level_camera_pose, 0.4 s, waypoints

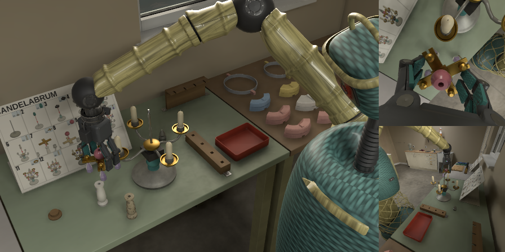R -276 848 958, 1 100 1, 82 0 -57, 80. Camera 1062, -1 61 79, 100 1 0
R431712490501600501582500443080

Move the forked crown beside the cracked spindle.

R446716483501600501583499444076
